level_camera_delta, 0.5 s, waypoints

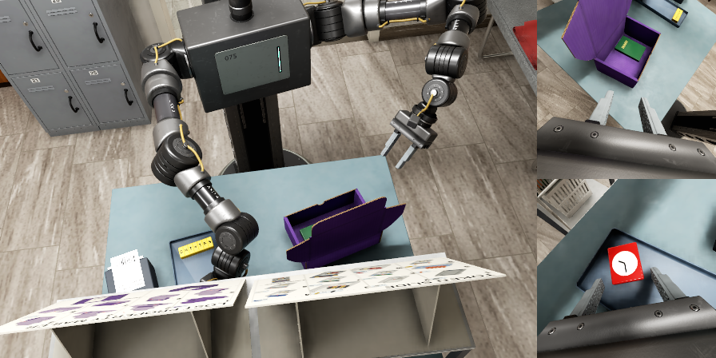R -250 1248 395, -33 81 -48, -82 -1 57, 81. L 247 1098 781, -51 77 -39, -61 -1 79, 45. Base. Camera 1279, -7 83 55, 100 8 0

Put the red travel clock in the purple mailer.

R486510479500500500500 L500500500 B500500500
